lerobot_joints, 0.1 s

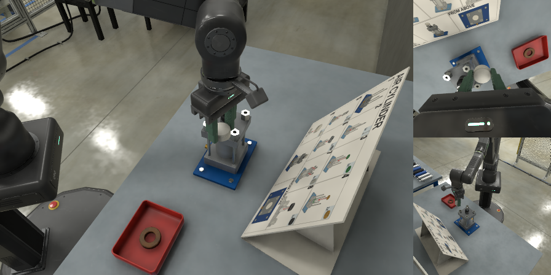R joints 15 42 65 0 73 44, 607 -213 202, 0 -1 -100, -86 -52 0, 39. Torso joints 442. Base. Camera 501 -616 660, 12 64 -76, 97 -23 -4
{"j1.pos": 14.8, "j2.pos": 41.9, "j3.pos": 64.5, "j4.pos": -0.4, "j5.pos": 73.4, "j6.pos": 44.2, "grip.pos": 35, "t1.pos": 442.4, "forward.pos": 0.0, "left.pos": 0.0, "turn_left.pos": 0.0}

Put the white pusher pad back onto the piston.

{"j1.pos": 10.7, "j2.pos": 41.5, "j3.pos": 61.9, "j4.pos": 0.2, "j5.pos": 76.6, "j6.pos": 41.7, "grip.pos": 26, "t1.pos": 442.3, "forward.pos": 0.0, "left.pos": 0.0, "turn_left.pos": 0.0}
